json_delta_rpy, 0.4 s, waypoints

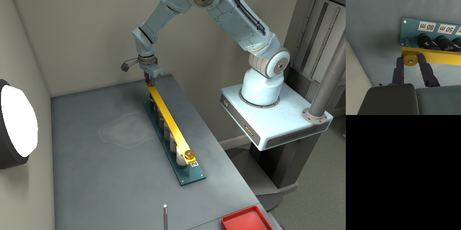R 480 -205 128, 1 0 -100, -32 95 0, 28. Camera 710 698 736, -27 -71 -65, -94 35 0

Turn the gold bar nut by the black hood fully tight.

{"arm": {"position": {"x": -8.8, "y": -2.3, "z": 1.1}, "rotation": {"roll": 0.1, "pitch": 0.2, "yaw": -34.0}, "grip": 0.26}}
